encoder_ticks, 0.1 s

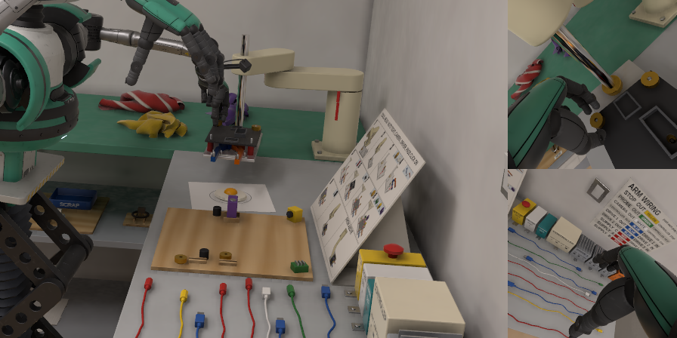R joints 12 99 35 94 98 -95 9, 393 -472 456, 0 0 -100, 100 0 0, 96, tips 15 -12 123, 21 106 124, 4 106 125, -13 107 122, -28 104 102. L joints 108 101 -107 115 -131 91 -83, 367 556 137, 2 0 -100, -16 -99 0, 32, tips 15 -24 124, 24 -71 126, 6 -70 125, -10 -40 62, -22 -40 55. Torso joints 292. Base. Camera 566 -1638 713, -4 95 -31, 99 7 8
2190,3169,2447,3116,3161,966,2147,96,15,-12,123,21,106,124,4,106,125,-13,107,122,-28,104,102,3274,3192,828,3362,559,3084,1107,32,15,-24,124,24,-71,126,6,-70,125,-10,-40,62,-22,-40,55,292,0,0,2048

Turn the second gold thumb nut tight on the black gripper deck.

2191,3168,2447,3116,3161,965,2148,96,15,-12,123,21,106,124,4,106,125,-13,107,122,-28,104,102,3253,3075,835,3256,652,3244,1380,32,15,-23,124,24,-71,126,6,-70,125,-10,-40,64,-21,-38,58,292,0,0,2048
